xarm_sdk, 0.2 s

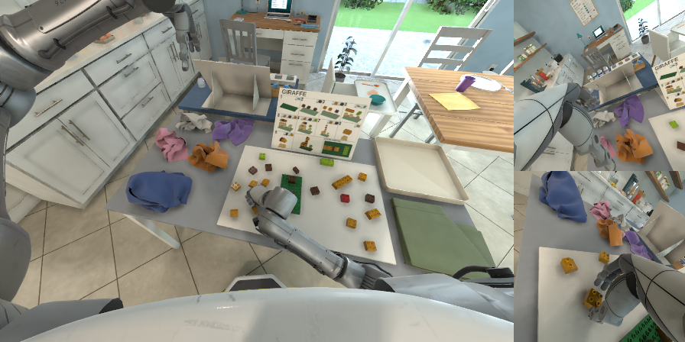R 449 -21 41, 0 0 -100, 86 51 0, 41, tips 14 22 134, 26 79 135, 6 80 135, -11 44 71. L 688 142 515, 0 0 -100, -100 0 0, 104, tips 9 10 133, 25 -112 135, 6 -113 135, -11 -113 131. Base. Camera 129 -4 724, 59 -4 -80, -6 -100 0
right.set_servo_cartesian([449.0, -21.2, 40.8, -179.9, 0.0, 120.8])
right.set_gripper_position(339)
right.move_thumb(13.9, 22.0, 133.8)
right.move_index(25.8, 79.2, 135.1)
right.move_middle(6.5, 79.7, 134.9)
right.move_ring(-10.8, 43.8, 71.3)
left.set_servo_cartesian([688.1, 141.6, 515.1, 179.9, 0.0, -90.0])
left.set_gripper_position(850)
left.move_thumb(8.8, 10.0, 133.1)
left.move_index(24.9, -112.5, 134.8)
left.move_middle(6.5, -112.6, 135.3)
left.move_ring(-11.3, -113.3, 131.3)
base.move(0.0, 0.0, 0.0)

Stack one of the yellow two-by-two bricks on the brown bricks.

right.set_servo_cartesian([448.9, -21.7, 32.1, -180.0, 0.0, 120.8])
right.set_gripper_position(195)
right.move_thumb(15.9, 32.0, 133.8)
right.move_index(25.8, 68.2, 135.1)
right.move_middle(6.5, 68.7, 134.9)
right.move_ring(-10.8, 43.8, 71.4)
left.set_servo_cartesian([688.1, 141.3, 515.1, 179.9, 0.1, -90.0])
base.move(0.0, 0.2, 0.0)
